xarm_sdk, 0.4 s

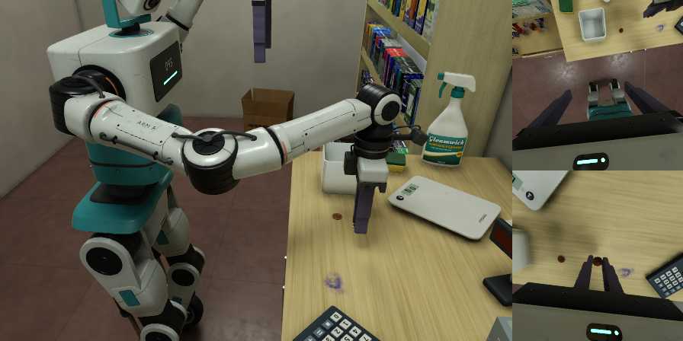R 599 -231 73, 0 0 -100, 0 -100 0, 22. L 371 39 359, 0 0 -100, 0 -100 0, 128. Camera 471 -875 573, -11 85 -51, 99 12 -2
right.set_servo_cartesian([599.3, -231.3, 72.9, 179.9, -0.1, -0.2])
right.set_gripper_position(149)
left.set_servo_cartesian([370.9, 39.1, 358.7, 180.0, 0.0, 0.0])
left.set_gripper_position(850)

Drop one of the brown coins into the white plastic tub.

right.set_servo_cartesian([589.0, -145.6, 108.4, 180.1, 0.1, -0.2])
right.set_gripper_position(0)
left.set_servo_cartesian([370.8, 39.2, 358.7, 180.0, -0.1, 0.0])
